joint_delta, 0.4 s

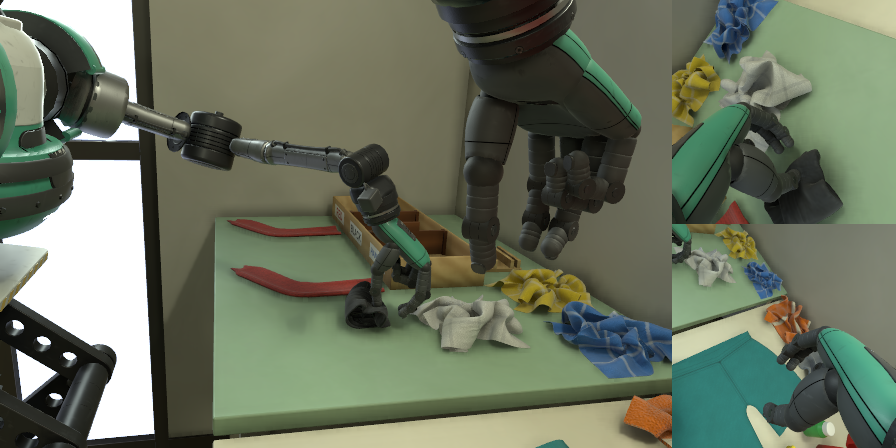R joints -4 103 23 101 112 -61 -12, 503 -380 278, -1 1 -100, 89 45 0, 49, tips 15 15 125, 23 79 126, 6 79 126, -10 40 66, -22 39 59. L joints 76 28 -75 83 55 -73 37, 579 62 38, -23 7 -97, -93 28 24, 27, tips 15 -26 124, 24 -68 125, 6 -68 125, -10 -40 66, -21 -39 59. Torso joints 219. Base. Camera 312 -685 377, 22 94 -26, 98 -21 4

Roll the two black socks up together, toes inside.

R499500500500500501500500t500500500m500500500r500500500l500499499 L470560487602391585582508t500504500i500496500m500496500r500500500l501500500 B500500500
